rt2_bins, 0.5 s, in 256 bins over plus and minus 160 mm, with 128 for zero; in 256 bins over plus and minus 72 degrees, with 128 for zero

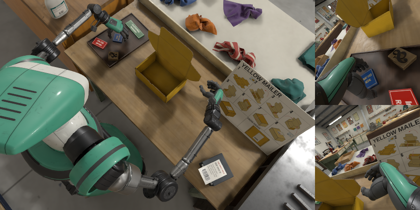R 609 -216 183, 23 85 -47, 96 -26 0, 29, tips 15 25 124, 22 69 125, 4 69 125, -12 68 121, -28 70 109. L 540 366 24, 0 -1 -100, -59 81 -1, 74, tips 15 -2 125, 21 -91 125, 4 -91 125, -12 -92 122, -28 -93 108. Base. Camera 82 -346 1183, 27 20 -94, 71 -70 5

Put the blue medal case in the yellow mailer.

0 128 128 128 128 128 128 179 128 128 128 128 128 128 128 128 128 128 128 128 128 128 128 128 128 126 128 128 128 95 128 124 128 128 134 128 128 134 128 128 134 128 128 135 128 128 128 128
